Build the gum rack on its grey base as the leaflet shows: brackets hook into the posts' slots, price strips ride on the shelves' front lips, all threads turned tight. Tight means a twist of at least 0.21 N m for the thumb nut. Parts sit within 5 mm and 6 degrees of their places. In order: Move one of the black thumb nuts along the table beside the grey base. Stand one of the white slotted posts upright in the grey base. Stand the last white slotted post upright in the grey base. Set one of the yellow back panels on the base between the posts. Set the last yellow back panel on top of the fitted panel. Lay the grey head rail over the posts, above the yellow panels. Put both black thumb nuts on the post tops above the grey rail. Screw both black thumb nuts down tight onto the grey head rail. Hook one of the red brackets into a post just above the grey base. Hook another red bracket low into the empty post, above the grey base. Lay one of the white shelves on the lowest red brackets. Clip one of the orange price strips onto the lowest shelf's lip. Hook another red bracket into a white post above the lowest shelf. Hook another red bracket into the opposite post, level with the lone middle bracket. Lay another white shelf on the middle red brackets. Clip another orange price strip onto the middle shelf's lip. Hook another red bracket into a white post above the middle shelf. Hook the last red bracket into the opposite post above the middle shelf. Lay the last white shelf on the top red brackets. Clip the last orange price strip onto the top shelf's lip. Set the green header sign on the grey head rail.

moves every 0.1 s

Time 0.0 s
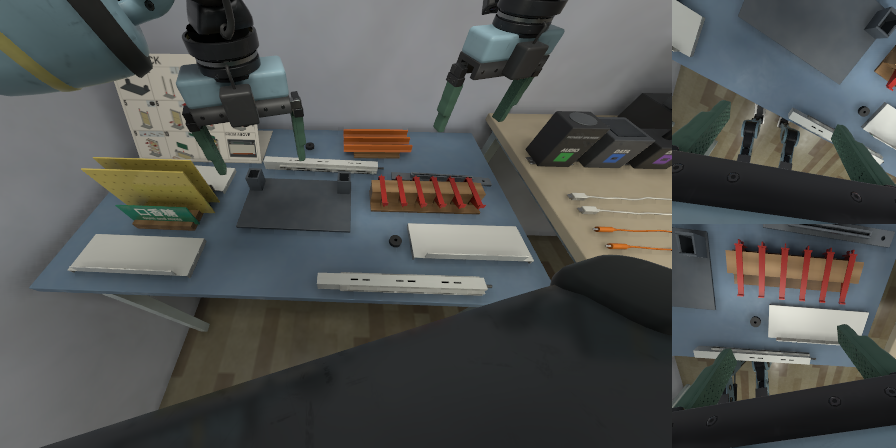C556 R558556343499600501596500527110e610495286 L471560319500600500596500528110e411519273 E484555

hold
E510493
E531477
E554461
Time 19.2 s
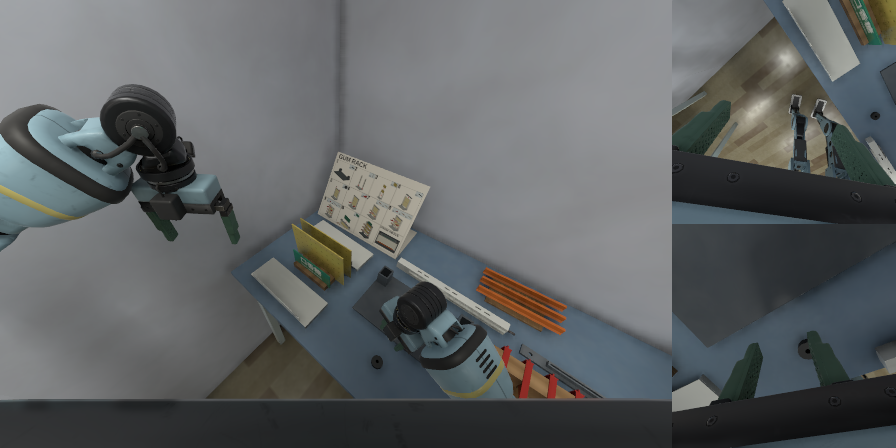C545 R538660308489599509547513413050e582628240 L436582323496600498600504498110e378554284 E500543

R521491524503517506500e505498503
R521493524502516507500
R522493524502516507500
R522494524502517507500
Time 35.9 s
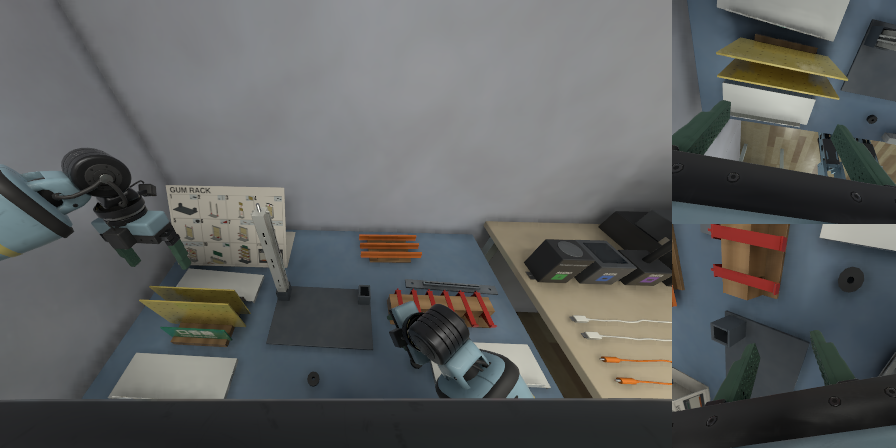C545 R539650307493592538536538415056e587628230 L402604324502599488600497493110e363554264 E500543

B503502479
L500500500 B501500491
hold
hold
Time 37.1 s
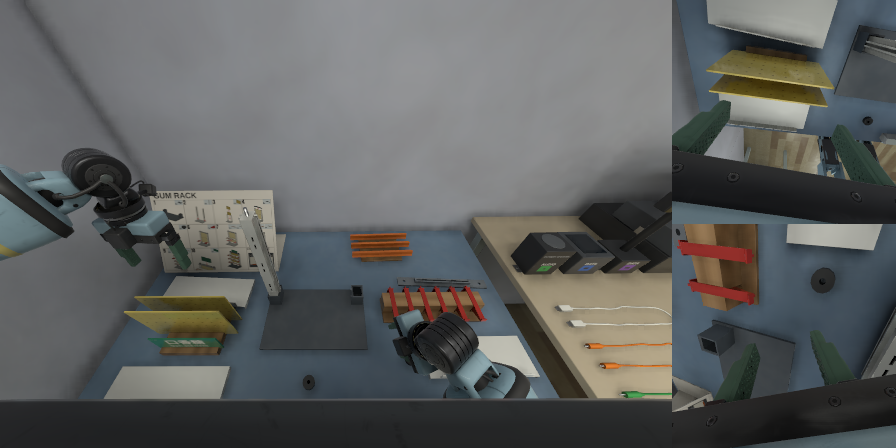C545 R539652301485593533529536411056e588628223 L402604324502599488600497493110e363554264 E500543

R501504470490505514500
R500504470490505514500
R500505470490505513500
R500506471489504513500e506493474
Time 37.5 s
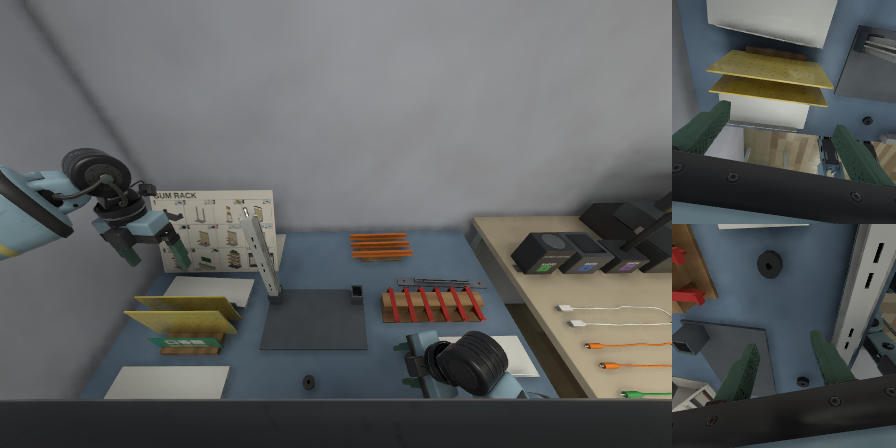C545 R539654288468592521515527405056e589626210 L402604324502599488600497493110e363554264 E500543

R500508471488504513500e506492475
R500509471488505512500e503492475
R499510472488504511500
R499511475488504511500
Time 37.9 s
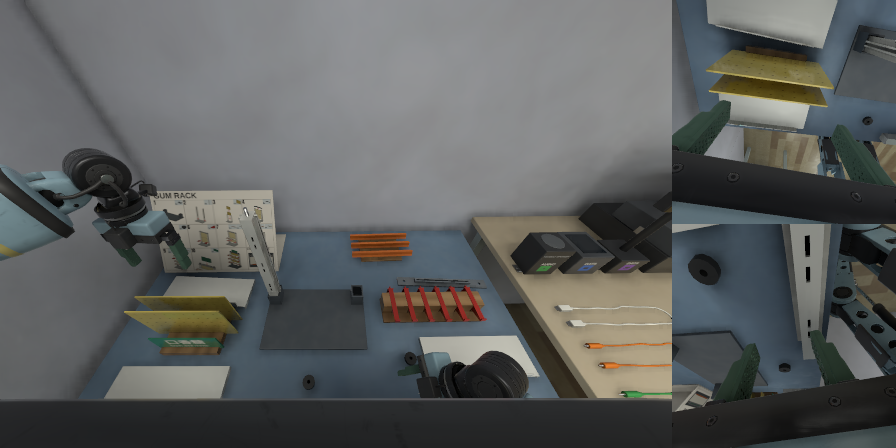C545 R539658275452587507505511401056e591623199 L402605324502599488600497493110e363554264 E500543

R499511481490503509500
R500510487493502507500
R500506493496501504500
hold
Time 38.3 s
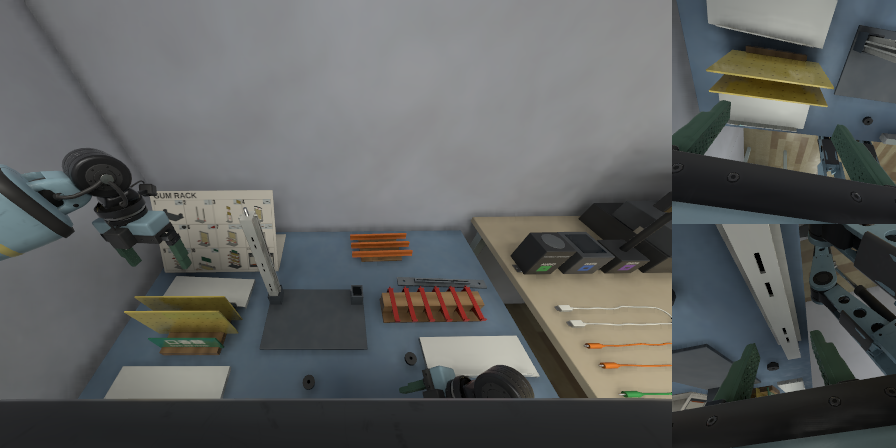C545 R539662269443582500501501400056e591621195 L402604324502599488600497493110e363554264 E500543

hold
hold
R500506500
R500512500
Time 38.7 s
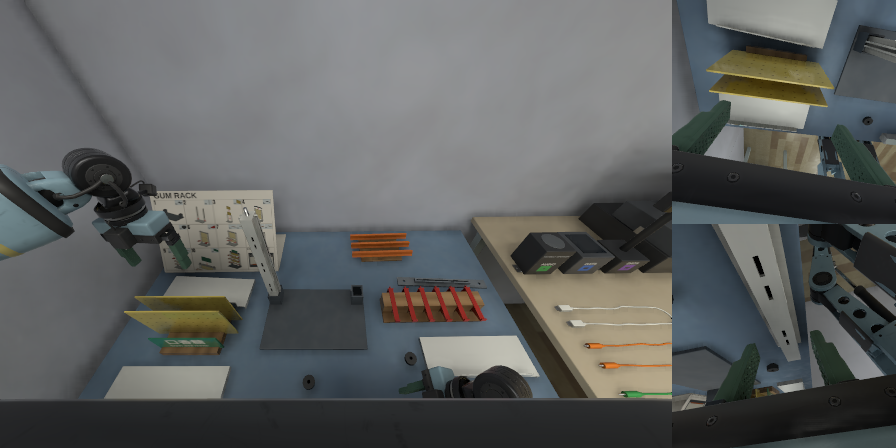C545 R539664269443582500501500400056e591621195 L402604324502599488600497493110e363554264 E500543

R500517500
R500520501
R500520501
R500519500
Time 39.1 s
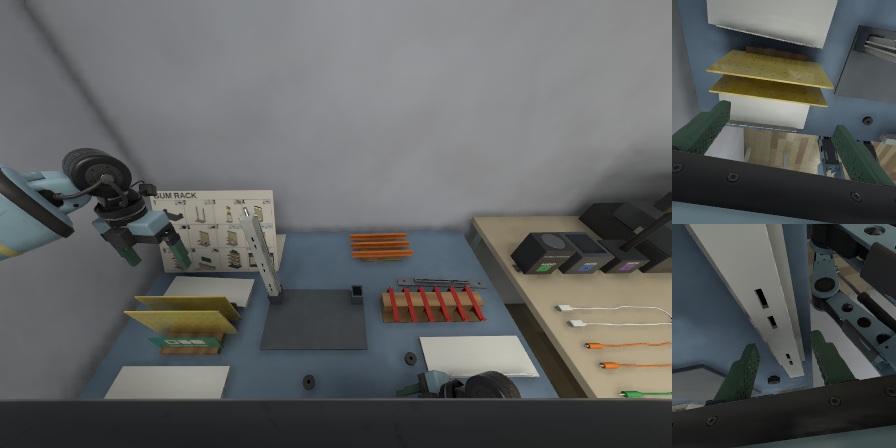C545 R539672270442582500501500400056e590622195 L402604324502599488600497493110e363554264 E500543

R500515500
R500510500
R500505500
hold
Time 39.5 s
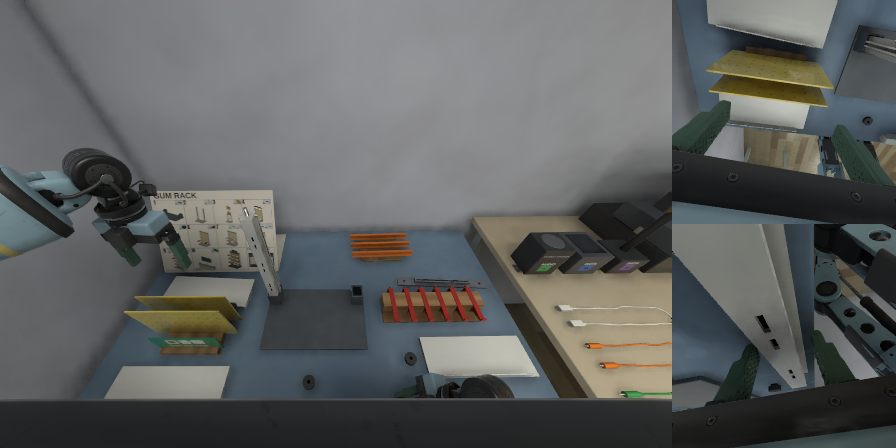C545 R539676269443582500501500400056e589622195 L402604324502599488600497493110e363554264 E500543

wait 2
R500500500500500500460
R500500500500500500460
R500500500500500500460
R500500500500500500460
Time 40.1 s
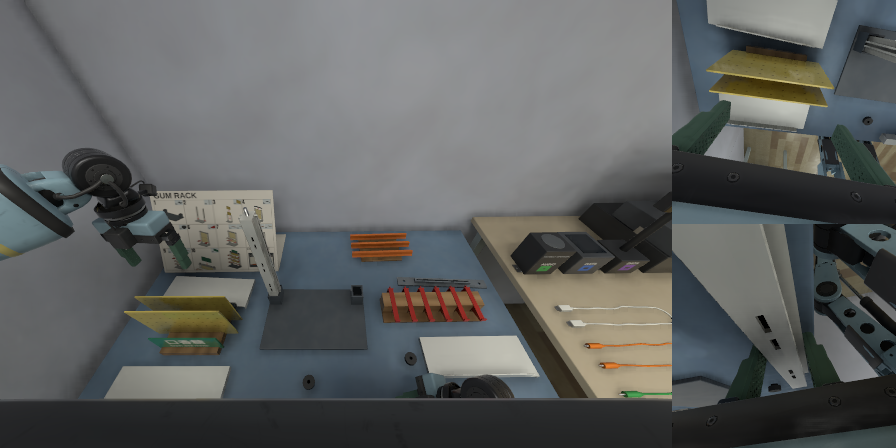C545 R539676269443582500501500400040e589622195 L402604324502599488600497493110e363554264 E500543

hold
hold
R500494500
R500483500
R500475502502499499500
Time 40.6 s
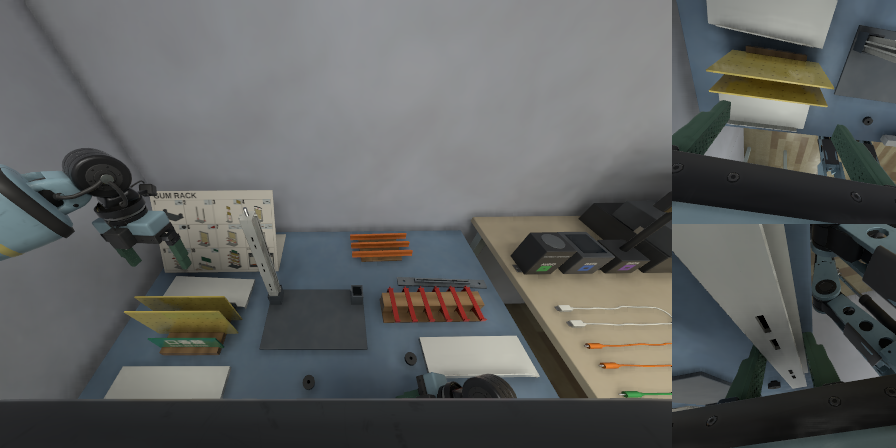C545 R538673269442582500501500400040e589622195 L402604324502599488600497493110e363554264 E500543

R500473505505497498500
R498475510509495497500
R496477517512492496500
R494479522514491495500
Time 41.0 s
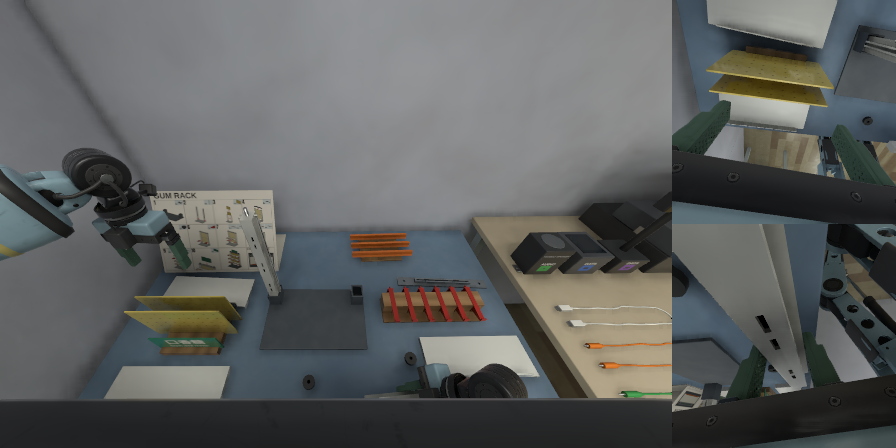C545 R538662274446584506509513401040e591622197 L402604324502599488600497493110e363554264 E500543

R494481524515491495500
R493482524515491494500
R493483524515491493500
R493484525514491493500
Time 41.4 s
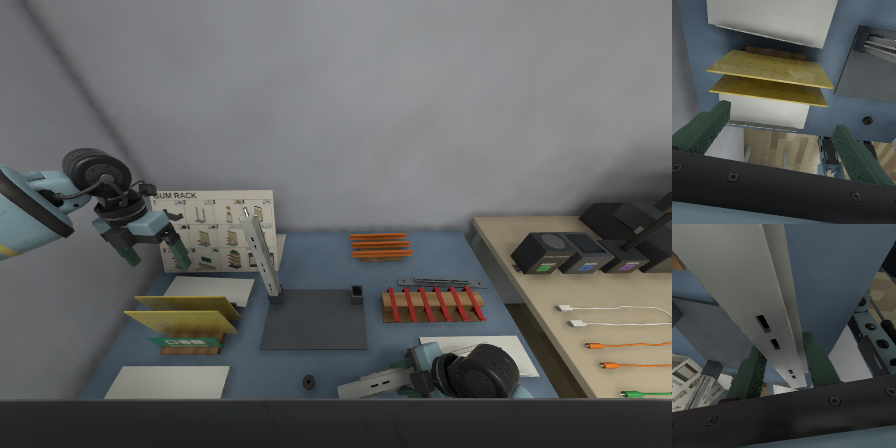C545 R535655283451586516523530407040e592624206 L402604324502599488600497493110e363554264 E500543

R492484525514491493500
R492484525514491492500
R492485525513491492500
R492485525513491492500
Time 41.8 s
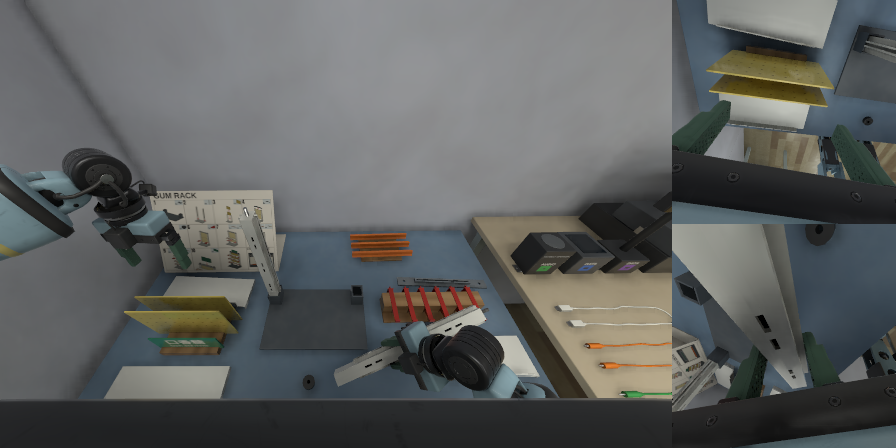C545 R531648295459586529541546421040e592626217 L402604324502599488600497493110e363554264 E500543

R491486525513491491500
R491486525513491490500
R491485526512490490500
R491485526512490490500
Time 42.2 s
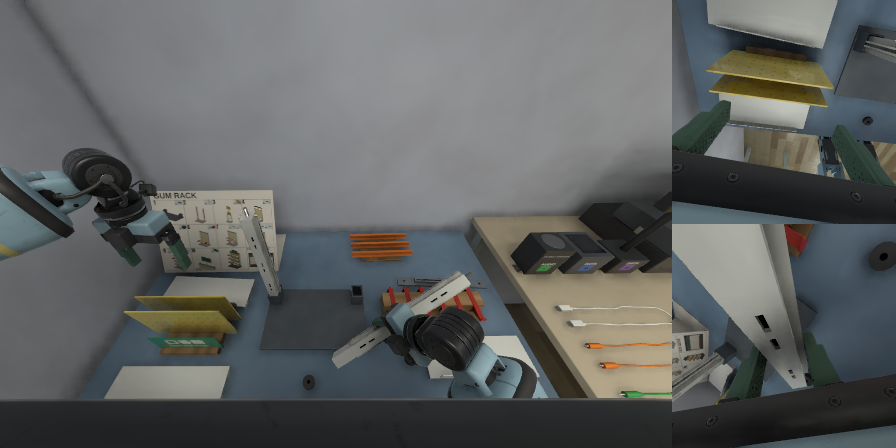C545 R527642306466586539559552438040e590627230 L402604324502599488600497493110e363554264 E500543

R490486526512491489500
R490486525512491489500
R490486525511491489500
R491486525511492488500
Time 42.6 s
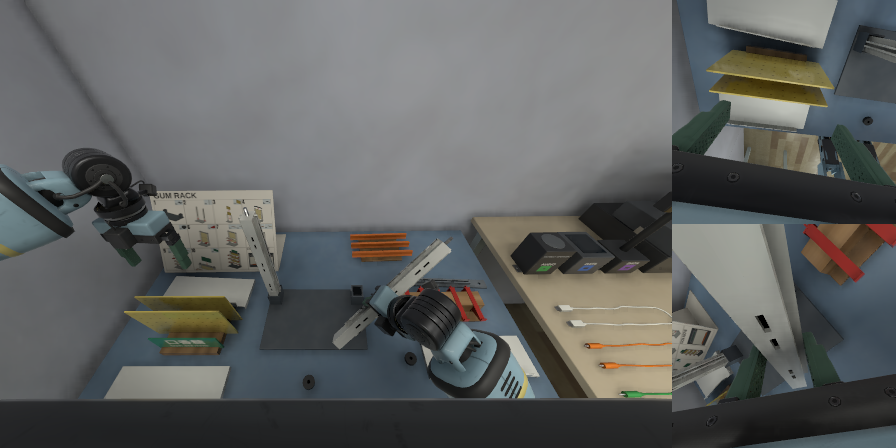C545 R523636318474583549575550456040e587626243 L402604324502599488600497493110e363554264 E500543

R491486525511492488500
R490486525510491487500e495491532
R490486525509492487500
R491486526509492487500
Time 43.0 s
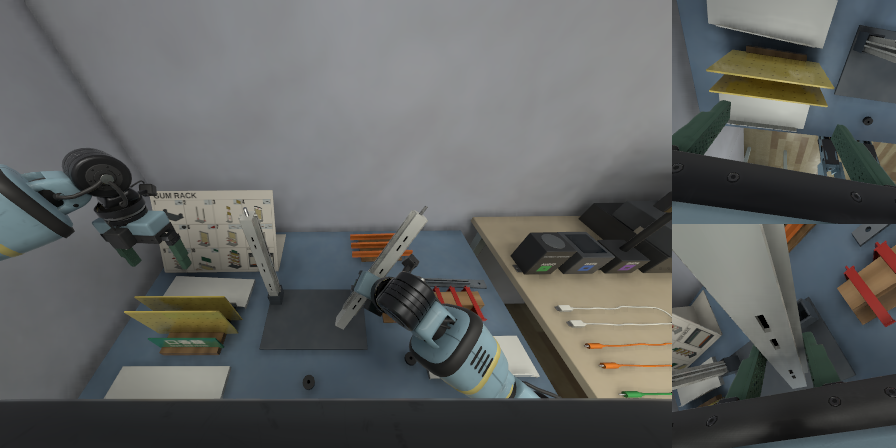C545 R519631329483579559588539473040e584622256 L402604324502599488600497493110e363554264 E500543

R491486525509492486500
R491486525509492486500
R491485526509492486500
R495487526508493486500
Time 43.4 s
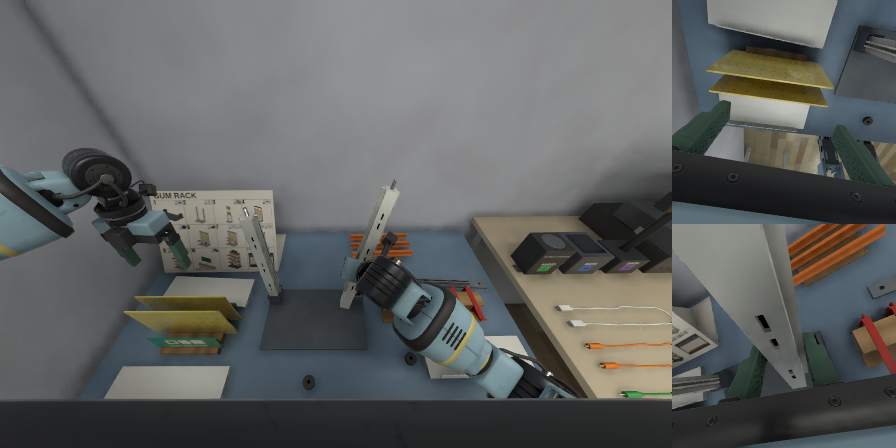C545 R515625340492574567597521488040e580617268 L402604324502599488600497493110e363554264 E500543

R501490524507494486500
R506497517506494488500
R508504509505495490500
R507508502503497493500e510497501
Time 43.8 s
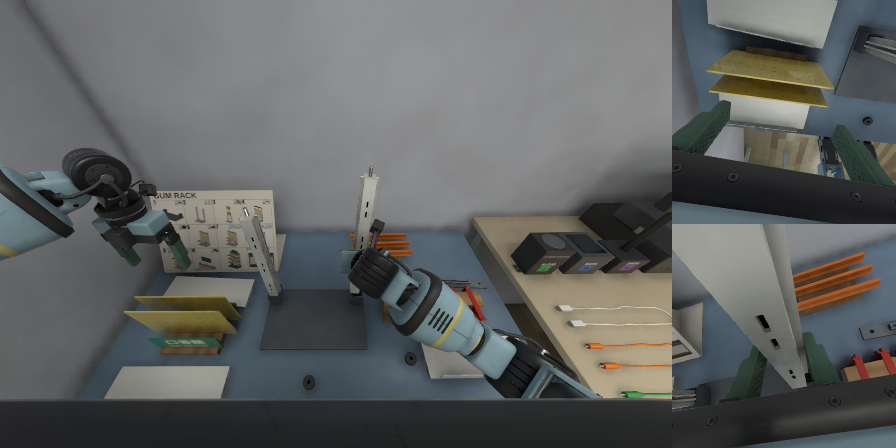C545 R516624348500568573600503498040e580613273 L402604324502599488600497493110e363554264 E500543

R503504500502499497500
R501500500
hold
hold
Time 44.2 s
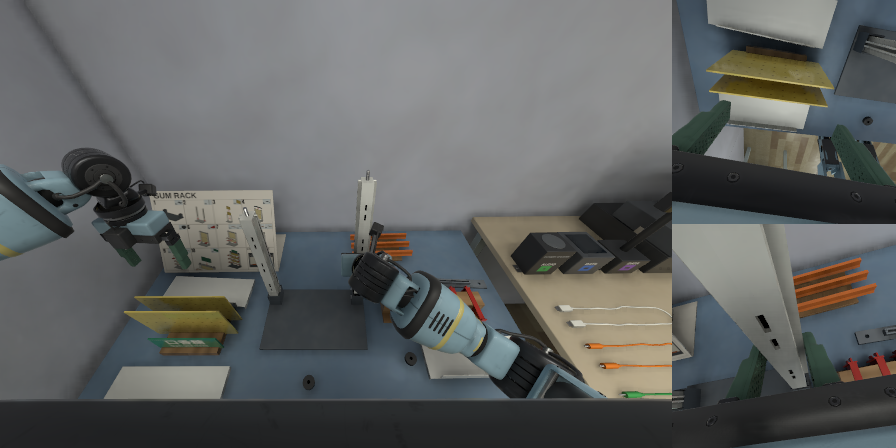C545 R517625348501567574600500499040e582613274 L402604324502599488600497493110e363554264 E500543

R500503499501500500500
R500506499
R500508499502500500500
R500508500
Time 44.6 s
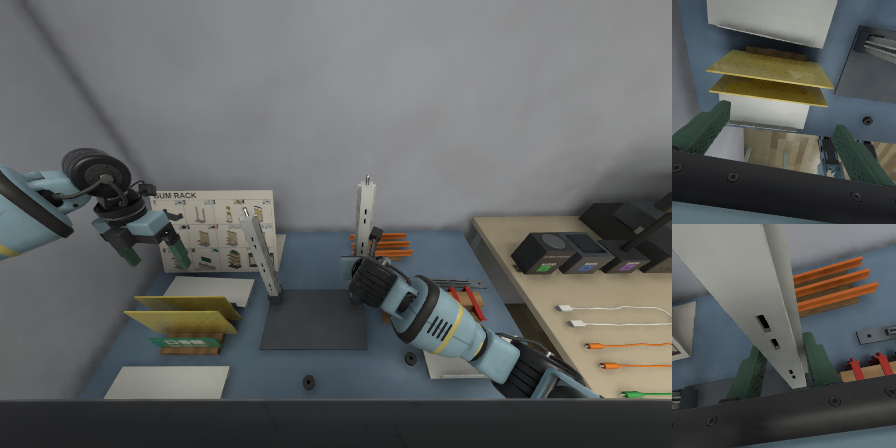C545 R517628348501566575600500499040e582614272 L402604324502599488600497493110e363554264 E500543

R500507500
R500503501
R500501501501500499500
R500500500502500499500
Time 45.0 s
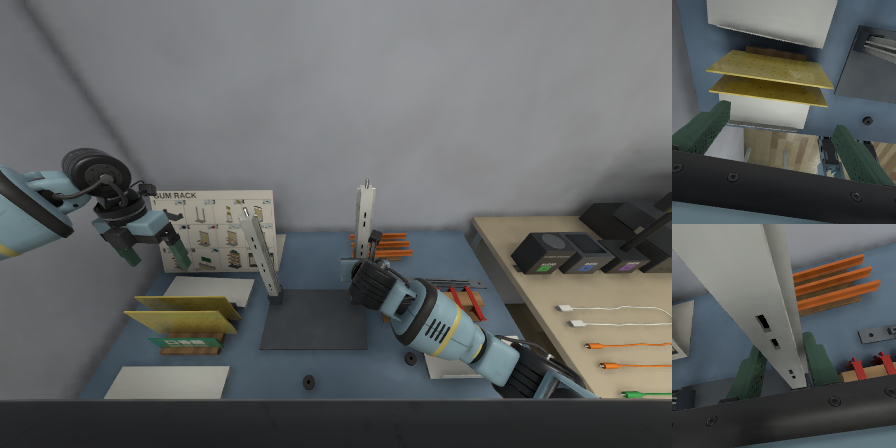C545 R517630348501566575600500499040e582614271 L402604324502599488600497493110e363554264 E500543

R500500497504500500500
R500500495506500500500
R500500493507500500500
R500500493506500500500
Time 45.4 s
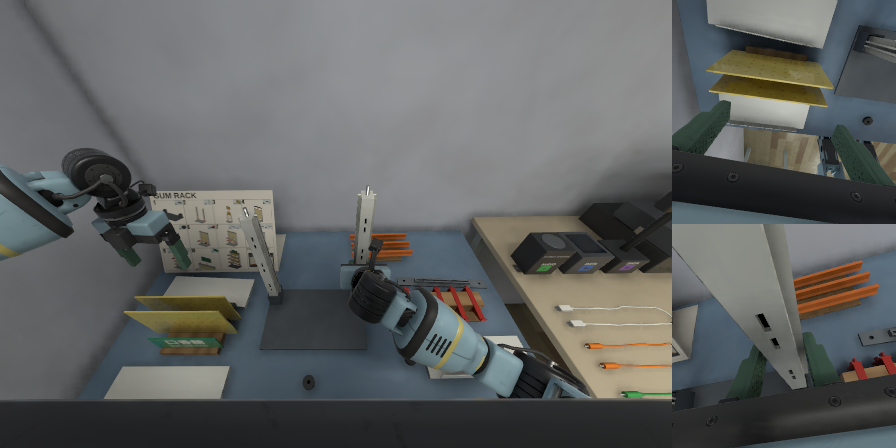C545 R517630346501559580600500499040e584616269 L402604324502599488600497493110e363554264 E500543

R500501494505500500500
R500501495503500500500
hold
hold
